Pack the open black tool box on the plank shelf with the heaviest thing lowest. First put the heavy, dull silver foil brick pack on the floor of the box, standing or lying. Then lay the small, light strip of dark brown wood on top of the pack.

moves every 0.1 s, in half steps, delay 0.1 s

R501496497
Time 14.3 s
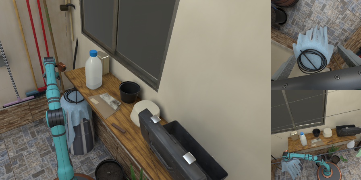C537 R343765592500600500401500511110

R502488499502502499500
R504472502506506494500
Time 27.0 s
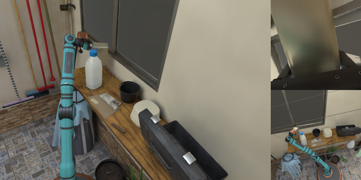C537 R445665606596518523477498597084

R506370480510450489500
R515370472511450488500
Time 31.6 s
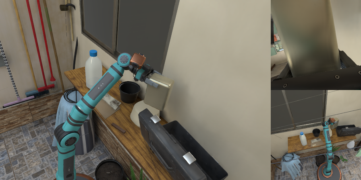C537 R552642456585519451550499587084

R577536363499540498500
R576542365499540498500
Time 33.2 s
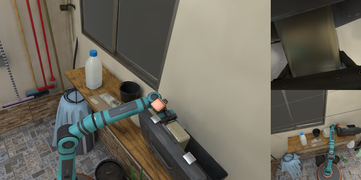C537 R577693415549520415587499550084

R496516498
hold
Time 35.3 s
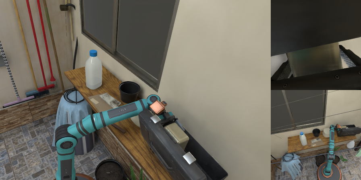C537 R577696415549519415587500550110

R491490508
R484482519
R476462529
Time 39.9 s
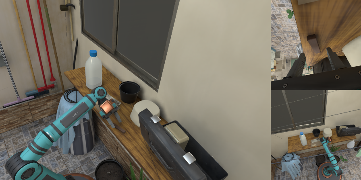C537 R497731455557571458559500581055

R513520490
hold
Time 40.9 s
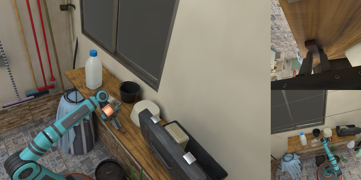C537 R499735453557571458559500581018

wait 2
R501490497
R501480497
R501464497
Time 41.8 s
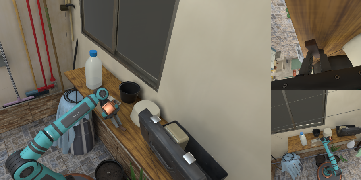C537 R500728453557571458559500581018

R534440493
R524460492
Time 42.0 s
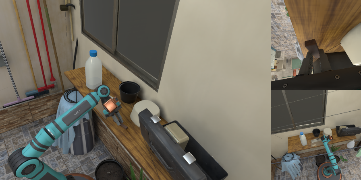C537 R502723453557571458560500580018

hold
R504490495
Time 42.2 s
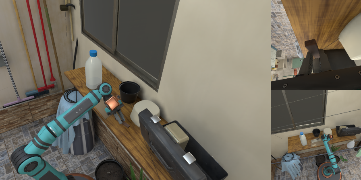C537 R505719453556571457561501580018

hold
hold
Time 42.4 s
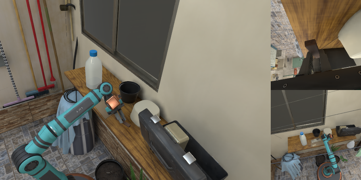C537 R505718452556570456561501580018

hold
R511482495
R527466490500502500500
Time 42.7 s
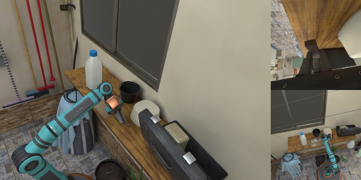C537 R505718452556570456561501580018

R551440487499504498500
R571424482497506499500
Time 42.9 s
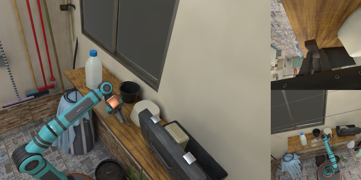C537 R506716452556570456561501579018

R589408477496508498500
R602402472496508498500
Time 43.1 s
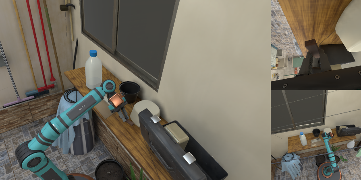C537 R511711451556570456562501579018

R610398465496508498500
R616400459496508498500
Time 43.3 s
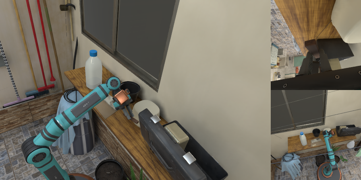C537 R518704449555570454563501577018

R618404450496510498500
R620410444496510498500
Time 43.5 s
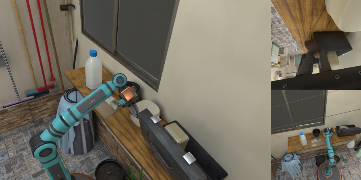C537 R527696447554570452565502576018

R621418437496512498500
R621426429496512498500
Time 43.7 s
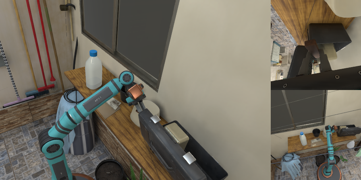C537 R536689443553569451567502574018

R623438421499512498500
R623452414501512497500
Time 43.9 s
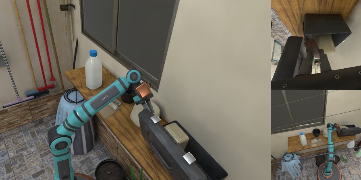C537 R546684439551569449569502572018

R622470408503512498500
R616488406503512498500
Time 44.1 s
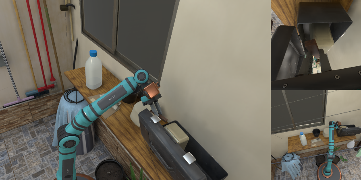C537 R555679433550569447571502570018

R603504412504512500500
R587518424
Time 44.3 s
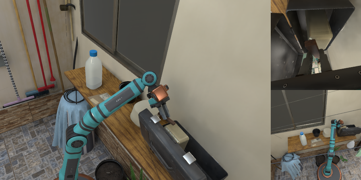C537 R565678426548570447573501568018

R561530443503508501500
R539536461
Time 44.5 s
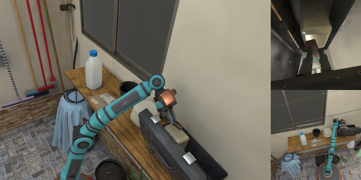C537 R573679420546570446575501566018

R518536479
R507530489
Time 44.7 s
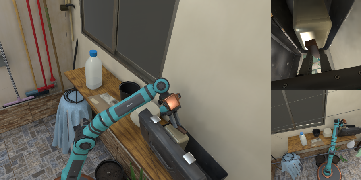C537 R577682416545571446576500564018

R500524496
R498518497
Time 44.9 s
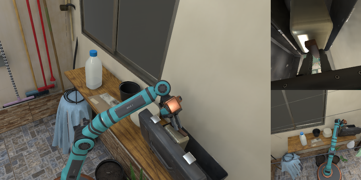C537 R578685415545571446577500564018

hold
hold
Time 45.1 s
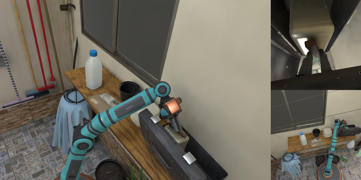C537 R578687415545571446577500564018

hold
hold
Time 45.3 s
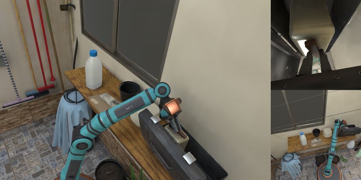C537 R578687415545571446577500564018

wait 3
R494498499
hold
hold
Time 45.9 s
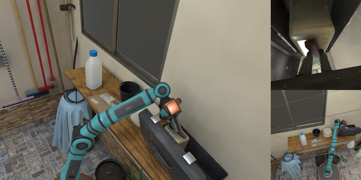C537 R578687415545571446577500564018

hold
hold
R496498498500500500537
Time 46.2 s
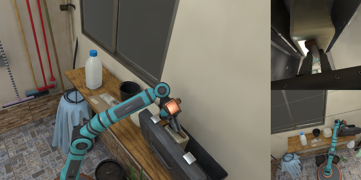C537 R578687415545571446577500564018

hold
hold
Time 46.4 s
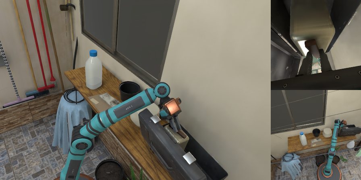C537 R578687415545571446577500564028

hold
R494492499
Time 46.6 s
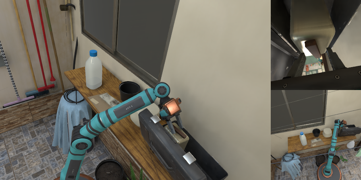C537 R578687415545571446577500564055

R490482504
R482468516502500499504
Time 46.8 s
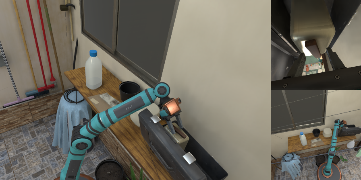C537 R578687415545571446577500564055

R470458531
R455450549502500499529
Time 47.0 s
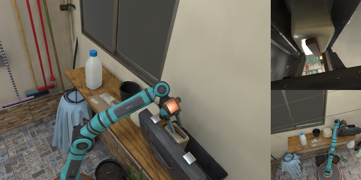C537 R577686416545571446577500564058

R438448567500500500500
R428450578500500500529
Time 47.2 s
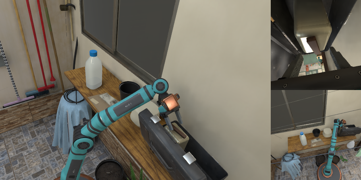C537 R574682419545571446577500564080

R424456583
R430466577
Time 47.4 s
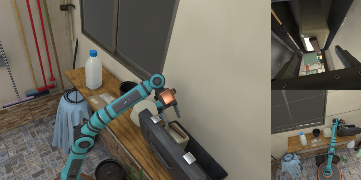C537 R569678425545571446577500564108

R440474563
R458484545
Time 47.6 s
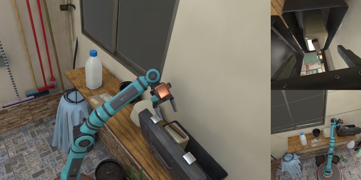C537 R564675432545571446577500564109

R475490525
hold
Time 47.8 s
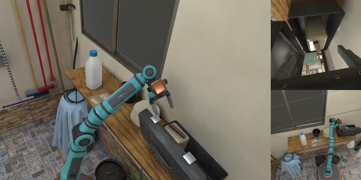C537 R560674436545571446577500564109

R494496501
hold
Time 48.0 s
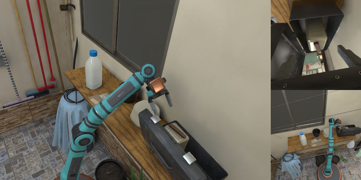C537 R559674437545571446577500564109

hold
hold
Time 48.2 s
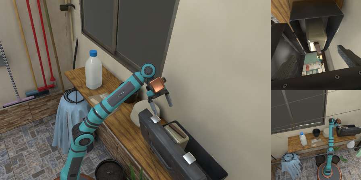C537 R559674438545571446577500564109

hold
hold
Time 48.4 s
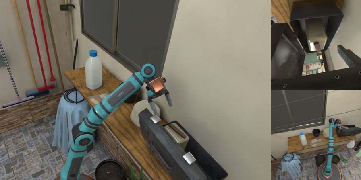C537 R559674438545571446577500564109

hold
hold
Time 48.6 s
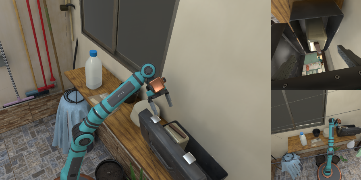C537 R559674438545571446577500564109

hold
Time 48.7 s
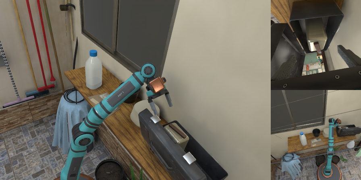C537 R559674438545571446577500564109

R496498498
done
